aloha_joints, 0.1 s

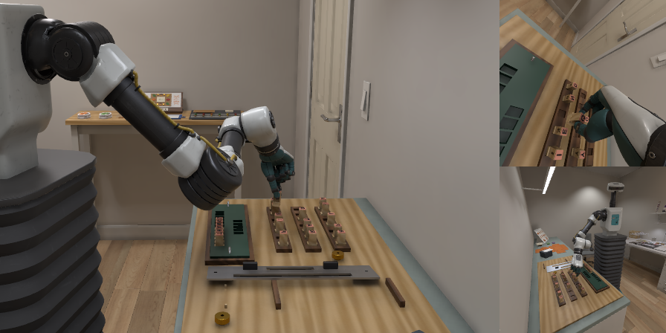R joints 3 43 100 26 -71 7, 446 -494 104, -9 -24 -97, 99 -7 -8, 6, tips 15 32 124, 16 60 125, 7 45 63, -10 43 56, -22 42 51. Torso joints 448. Base. Camera -928 -672 546, 95 18 -26, 18 -98 1
[0.056, 0.758, 1.751, 0.448, -1.233, 0.126, 0.06, 0.015, 0.032, 0.124, 0.016, 0.060, 0.125, 0.007, 0.045, 0.063, -0.010, 0.043, 0.056, -0.022, 0.042, 0.051, 0.448, 0.000, 0.000, 0.000]

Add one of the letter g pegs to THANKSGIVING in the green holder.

[0.082, 0.750, 1.787, 0.672, -1.232, -0.239, 0.00, 0.016, 0.045, 0.120, 0.018, 0.048, 0.121, 0.007, 0.045, 0.062, -0.011, 0.043, 0.056, -0.021, 0.041, 0.051, 0.448, 0.000, 0.000, 0.000]
